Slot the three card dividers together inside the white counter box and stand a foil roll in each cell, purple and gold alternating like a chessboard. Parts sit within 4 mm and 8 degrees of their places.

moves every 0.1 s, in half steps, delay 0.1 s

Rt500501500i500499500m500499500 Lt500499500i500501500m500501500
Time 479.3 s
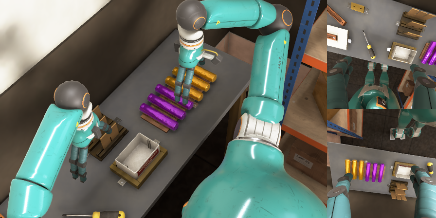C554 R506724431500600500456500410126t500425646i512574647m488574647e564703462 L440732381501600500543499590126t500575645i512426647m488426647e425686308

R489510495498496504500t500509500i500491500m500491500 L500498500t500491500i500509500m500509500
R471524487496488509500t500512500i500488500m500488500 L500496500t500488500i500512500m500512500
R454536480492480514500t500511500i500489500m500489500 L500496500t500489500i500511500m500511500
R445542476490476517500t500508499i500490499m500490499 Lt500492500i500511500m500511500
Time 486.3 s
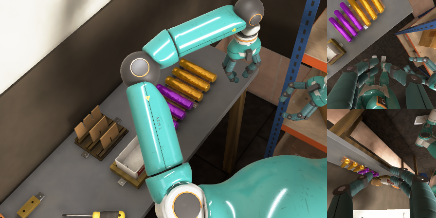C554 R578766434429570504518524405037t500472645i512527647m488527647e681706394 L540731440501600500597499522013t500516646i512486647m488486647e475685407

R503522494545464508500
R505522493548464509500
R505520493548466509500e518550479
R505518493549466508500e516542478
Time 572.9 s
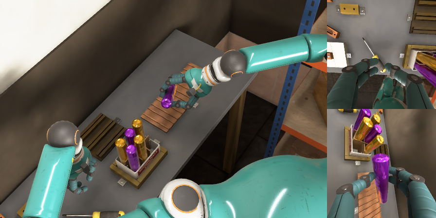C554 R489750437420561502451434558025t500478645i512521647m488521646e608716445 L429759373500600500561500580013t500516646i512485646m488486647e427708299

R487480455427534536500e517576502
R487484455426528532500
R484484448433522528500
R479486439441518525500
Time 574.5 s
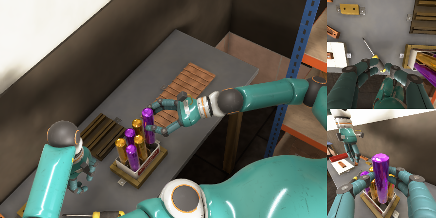C554 R475748414403525493493501600025t500478645i512521647m488521646e599756440 L429759373500600500561500580013t500516646i512485646m488486647e427708299

R496550500
R500562500e509534486
R500568500e512538485
R500568500e511538483
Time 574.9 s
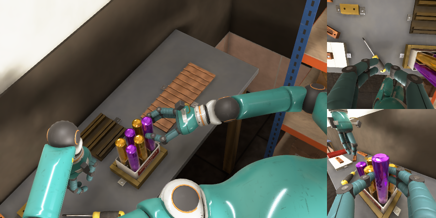C554 R474760415404527493493501600025t500478645i512521647m488521646e599762438 L429759373500600500561500580013t500516646i512485646m488486647e427708299

R499552498
R500530500t500512496i500489497m500490497
R502514499t500504499i500496499m500496499
Rt500499500i500501500m500501500
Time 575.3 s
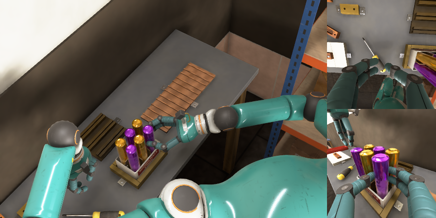C554 R474769415404526493493501600026t500478645i512521647m488521646e601769435 L429759373500600500561500580013t500516646i512485646m488486647e427708299

R500504500t500498500i500502500m500502500
Rt500497500i500503500m500503500
Rt500497500i500504500m500504500
Rt500497500
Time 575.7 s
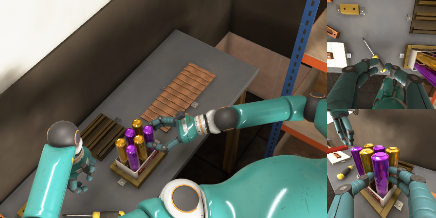C554 R474770415404527493493501600031t500475645i512523647m488524647e601769434 L429759373500600500561500580013t500516646i512485646m488486647e427708299

Ri500503500
hold
hold
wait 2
R512500501
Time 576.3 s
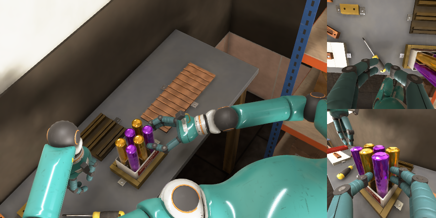C554 R474770415404527493493501600037t500472645i512527647m488527647e601769434 L429759373500600500561500580013t500516646i512485646m488486647e427708299

R526500502t500496500i500504500m500504500
R548498504t500487500i500512500m500512500
R569492507t500484500i500515500m500516500
R586478509e584476510
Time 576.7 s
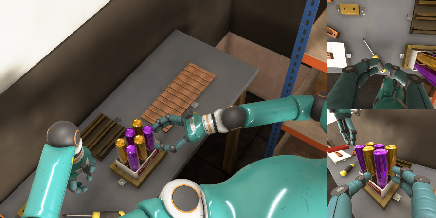C554 R482769415404527493493501600051t500465646i512533647m488533647e607769435 L429759373500600500561500580013t500516646i512485646m488486647e427708299

R594466507e594462511
R587464506e587456506
R571468506m500501500
R548476504
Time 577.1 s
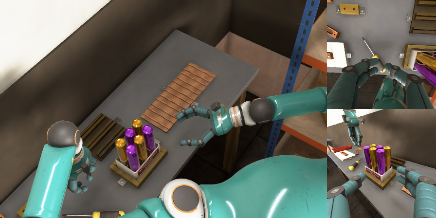C554 R501763416404527494493500600069t500456645i512542647m488543647e626763436 L429759373500600500561500580013t500516646i512485646m488486647e427708299

R528486501
R513492500
hold
hold
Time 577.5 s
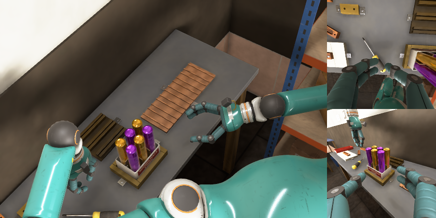C554 R507760417404527493493501600069t500456645i512542647m488543647e634758436 L429759373500600500561500580013t500516646i512485646m488486647e427708299

hold
hold
hold
hold
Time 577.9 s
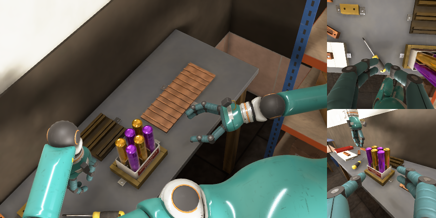C554 R506760417404527493493501600069t500456645i512542647m488543647e634758436 L429759373500600500561500580013t500516646i512485646m488486647e427708299

hold
hold
hold
hold
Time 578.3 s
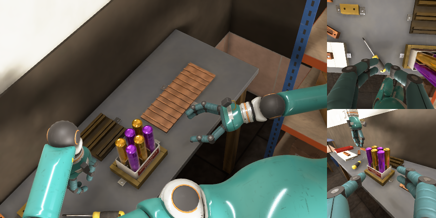C554 R506760417404527493493501600069t500456645i512542647m488543647e634758436 L429759373500600500561500580013t500516646i512485646m488486647e427708299

done
